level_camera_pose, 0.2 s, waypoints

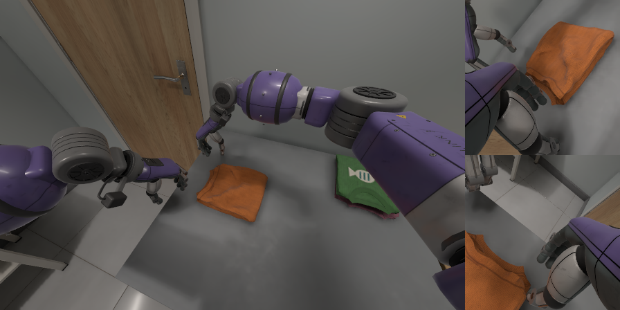R -65 401 387, 24 97 -11, -94 25 21, 40, tips 15 20 125, 21 74 125, 4 75 125, -12 75 121. L -172 386 217, -10 99 -8, -68 -12 -72, 51, tips 15 -14 124, 21 -80 125, 4 -80 125, -13 -81 122. Base. Head -11 47. Camera 1284, 0 73 68, 100 0 0
R484600347524597489406525521040t500500500i500500500m500500500r500500500 L457597304490599492432488428051t500500500i500500500m500500500r500500500 B500500500 E500500

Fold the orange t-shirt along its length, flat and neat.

R484600347522597489405524520040i500499500m500499500 L458596304493599492443490419051t500499500i499500500m500499500r500501500 E501500
